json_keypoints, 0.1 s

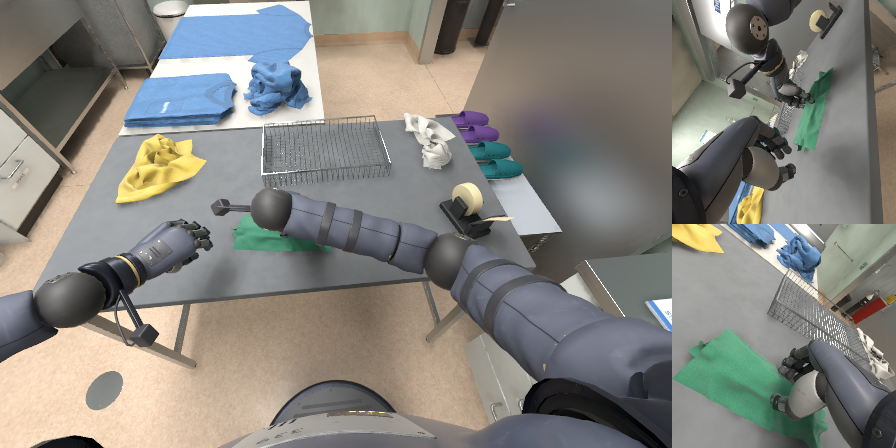R 535 73 873, 0 3 -100, 99 -14 0, 30, tips 15 24 124, 21 69 125, 4 70 125, -12 70 122, -28 72 109. L 448 246 927, 52 -1 -86, -55 76 -34, 14, tips 15 -32 124, 21 -62 126, 4 -61 125, -12 -62 122, -27 -64 109. Base. Head -6 54. Camera 123 -7 1438, 58 -6 -81, -10 -99 0
{"right": {"points": [534.2, 69.7, 993.0, 509.7, 76.5, 873.0, 559.6, 69.2, 873.0], "thumb": [14.7, 24.2, 124.2], "index": [20.7, 69.4, 125.0], "middle": [3.6, 69.9, 125.2], "ring": [-12.2, 70.0, 121.6], "little": [-28.0, 71.7, 109.0]}, "left": {"points": [386.3, 247.4, 1029.7, 439.0, 259.2, 921.3, 457.7, 233.3, 932.8], "thumb": [15.3, -32.4, 124.3], "index": [20.9, -61.8, 125.5], "middle": [4.4, -61.1, 125.3], "ring": [-12.4, -62.0, 121.7], "little": [-27.4, -63.6, 109.1]}, "base": [0.0, 0.0, 0.000], "head": [-0.102, 0.948]}

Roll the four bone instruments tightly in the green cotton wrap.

{"right": {"points": [533.3, 69.9, 1001.8, 496.5, 78.6, 881.9, 571.0, 67.7, 881.9], "thumb": [14.7, 9.2, 124.2], "index": [20.7, 84.4, 125.0], "middle": [3.6, 83.9, 125.2], "ring": [-12.2, 83.0, 121.6], "little": [-27.0, 84.7, 109.0]}, "left": {"points": [386.3, 247.4, 1029.7, 438.9, 259.5, 921.1, 457.9, 233.1, 932.9], "thumb": [15.3, -32.5, 124.1], "index": [20.9, -61.8, 125.7], "middle": [4.3, -61.0, 125.4], "ring": [-12.4, -62.1, 121.7], "little": [-27.1, -63.6, 109.0]}, "head": [-0.105, 0.947]}
